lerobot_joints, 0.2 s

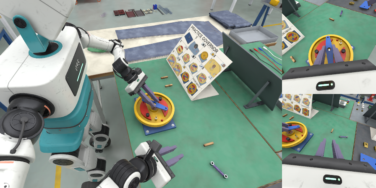R joints 54 84 -64 129 -118 34 25, 500 -252 156, 69 40 -61, 50 -87 0, 27. L joints 44 37 -66 133 -158 78 51, 451 33 95, 64 -37 -68, -51 -86 0, 29. Torso joints 393. Base. Camera 359 -446 735, 3 65 -76, 100 -5 0
{"right_j1.pos": 53.8, "right_j2.pos": 84.3, "right_j3.pos": -63.7, "right_j4.pos": 128.7, "right_j5.pos": -118.5, "right_j6.pos": 34.5, "right_j7.pos": 25.2, "right_grip.pos": 21, "left_j1.pos": 44.4, "left_j2.pos": 37.1, "left_j3.pos": -66.3, "left_j4.pos": 133.1, "left_j5.pos": -158.2, "left_j6.pos": 77.6, "left_j7.pos": 51.0, "left_grip.pos": 23, "t1.pos": 392.9, "forward.pos": 0.0, "left.pos": 0.0, "turn_left.pos": 0.0}

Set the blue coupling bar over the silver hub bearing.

{"right_j1.pos": 53.8, "right_j2.pos": 84.3, "right_j3.pos": -63.7, "right_j4.pos": 128.8, "right_j5.pos": -118.5, "right_j6.pos": 34.5, "right_j7.pos": 25.2, "right_grip.pos": 21, "left_j1.pos": 43.7, "left_j2.pos": 37.4, "left_j3.pos": -66.7, "left_j4.pos": 132.6, "left_j5.pos": -159.1, "left_j6.pos": 76.7, "left_j7.pos": 51.0, "left_grip.pos": 0, "t1.pos": 392.9, "forward.pos": 0.1, "left.pos": 0.0, "turn_left.pos": 0.0}
